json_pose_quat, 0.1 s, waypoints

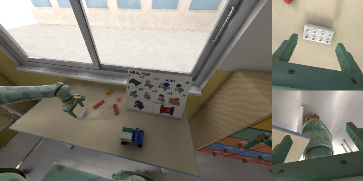R 295 -440 202, -16 1 -99, -76 -64 12, 110. L 417 484 54, 1 0 -100, -100 -6 -1, 77. Base. Camera 162 16 614, 68 14 -72, 20 -98 0
{"right": {"position": [0.295, -0.440, 0.202], "rotation": [0.031, 0.902, -0.425, -0.072], "gripper": 0.110}, "left": {"position": [0.417, 0.484, 0.054], "rotation": [0.002, -0.728, 0.685, -0.004], "gripper": 0.077}, "base": [0.000, 0.000, 0.000]}

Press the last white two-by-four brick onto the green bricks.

{"right": {"position": [0.296, -0.440, 0.201], "rotation": [0.032, 0.905, -0.419, -0.070]}, "left": {"position": [0.417, 0.483, 0.051], "rotation": [0.004, -0.730, 0.683, -0.004]}}
